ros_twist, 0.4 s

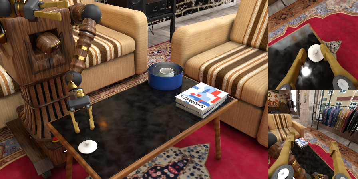R 455 -38 948, 64 76 -7, 75 -65 -14, 100. L 591 -81 519, 69 -24 -69, -33 -94 0, 42. Camera 1381 -459 1189, -67 54 -51, 64 77 -2

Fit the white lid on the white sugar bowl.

right_twist: {linear: {x: 0.000, y: 0.000, z: 0.000}, angular: {x: 0.00, y: 0.00, z: 0.00}}
right_gripper: {position: 0.100}
left_twist: {linear: {x: 0.032, y: -0.010, z: -0.106}, angular: {x: 0.00, y: 0.00, z: 0.00}}
left_gripper: {position: 0.042}
